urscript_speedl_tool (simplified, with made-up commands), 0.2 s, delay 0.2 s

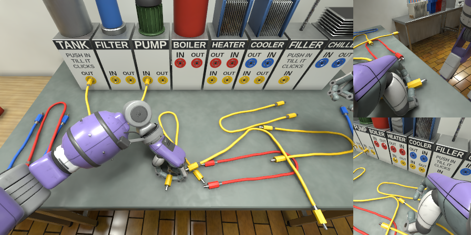R 403 309 277, -42 87 -26, -17 21 96, 16, tips 17 25 106, 17 69 108, 7 44 74, -10 41 66. L -23 506 162, -9 91 -39, -97 0 23, 1, tips 18 -36 105, 18 -61 107, 6 -44 68, -10 -40 61. Base. Head 0 52. Camera 501, 0 79 62, 100 0 0

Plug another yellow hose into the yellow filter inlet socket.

right: speedl(in_tool([0.000, 0.000, 0.000, 0.00, 0.00, 0.00]), a=5)
right: rq_move(212)
right: set_thumb([0.000, 0.000, 0.000])
right: set_index([0.000, 0.000, 0.000])
right: set_middle([0.000, 0.000, 0.000])
right: set_ring([0.000, 0.000, 0.000])
left: speedl(in_tool([0.017, 0.000, -0.038, 0.00, 0.00, 0.00]), a=5)
left: rq_move(255)
left: set_thumb([-0.005, 0.020, 0.016])
left: set_index([-0.005, -0.015, 0.016])
left: set_middle([0.000, 0.000, -0.009])
left: set_ring([0.000, -0.002, -0.010])
set_base([0.000, 0.000, 0.00])
set_head([0.00, 0.00])
